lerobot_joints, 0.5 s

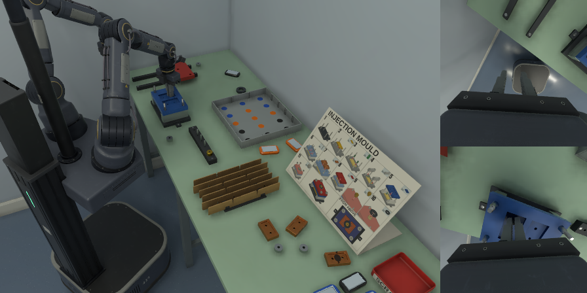R joints -48 61 -43 82 22 55 11, 515 -16 82, 0 0 -100, -5 -100 0, 5. L joints 7 21 4 103 -25 58 11, 442 271 156, 0 -1 -100, 0 -100 1, 30. Torso joints 503. Base. Camera -502 -1065 1058, 59 44 -67, 60 -80 0
{"right_j1.pos": -48.1, "right_j2.pos": 61.1, "right_j3.pos": -42.5, "right_j4.pos": 81.8, "right_j5.pos": 21.7, "right_j6.pos": 55.2, "right_j7.pos": 10.7, "right_grip.pos": 4, "left_j1.pos": 6.8, "left_j2.pos": 21.1, "left_j3.pos": 4.3, "left_j4.pos": 102.6, "left_j5.pos": -25.1, "left_j6.pos": 58.1, "left_j7.pos": 11.0, "left_grip.pos": 27, "t1.pos": 503.0, "forward.pos": 0.0, "left.pos": 0.0, "turn_left.pos": 0.0}

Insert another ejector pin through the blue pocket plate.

{"right_j1.pos": -48.5, "right_j2.pos": 60.4, "right_j3.pos": -43.0, "right_j4.pos": 81.5, "right_j5.pos": 21.3, "right_j6.pos": 56.3, "right_j7.pos": 11.1, "right_grip.pos": 18, "left_j1.pos": 6.8, "left_j2.pos": 21.1, "left_j3.pos": 4.3, "left_j4.pos": 102.6, "left_j5.pos": -25.2, "left_j6.pos": 58.0, "left_j7.pos": 11.0, "left_grip.pos": 27, "t1.pos": 503.1, "forward.pos": -0.1, "left.pos": 0.0, "turn_left.pos": 0.0}
